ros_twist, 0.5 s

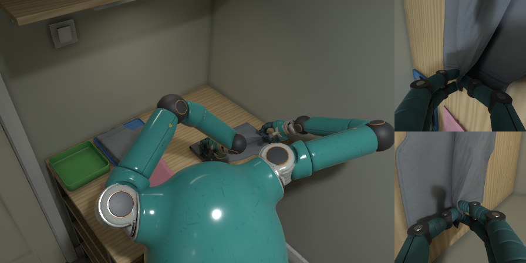R 450 -449 842, 66 22 -72, 68 23 69, 0, tips 0 -9 145, 12 3 147, -12 4 147. L 437 -160 842, 66 22 -72, -68 -23 -70, 0, tips 0 8 145, 12 -9 147, -12 -8 147. Base. Camera -436 239 1820, 68 -28 -67, -35 -94 4

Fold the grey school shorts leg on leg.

right_twist: {linear: {x: -0.001, y: 0.000, z: -0.002}, angular: {x: 0.01, y: -0.01, z: 0.00}}
right_gripper: {position: 0.000}
right_thumb: {thumb_x: 0.000, thumb_y: 0.000, thumb_z: 0.000}
right_index: {index_x: 0.000, index_y: 0.000, index_z: 0.000}
right_middle: {middle_x: 0.000, middle_y: 0.000, middle_z: 0.000}
left_twist: {linear: {x: -0.002, y: 0.000, z: 0.000}, angular: {x: 0.01, y: 0.00, z: 0.01}}
left_gripper: {position: 0.000}
left_thumb: {thumb_x: 0.000, thumb_y: 0.000, thumb_z: 0.000}
left_index: {index_x: 0.000, index_y: 0.000, index_z: 0.000}
left_middle: {middle_x: 0.000, middle_y: 0.000, middle_z: 0.000}
cmd_vel: {linear: {x: 0.000, y: 0.000}, angular: {z: 0.000}}
